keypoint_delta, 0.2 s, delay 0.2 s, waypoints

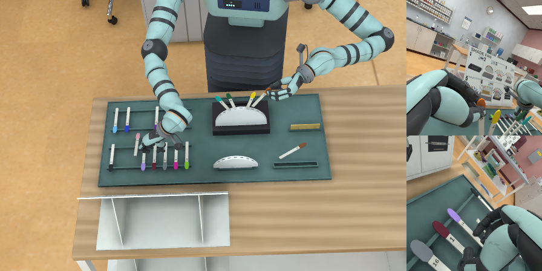R -261 1562 1026, -2 100 0, -100 -2 -1, 11, tips 14 23 91, 15 56 91, 5 36 62. L 133 1393 1139, -96 29 2, 4 8 100, 0, tips 14 -35 103, 17 -47 103, 4 -45 102. Base. Camera 1605, -5 82 57, 100 6 0

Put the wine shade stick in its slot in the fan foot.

R501512503503501501494501500t500500500i500500500m500500500 L497500501504510505502507497t501495498i501502499m500502500 B501500500
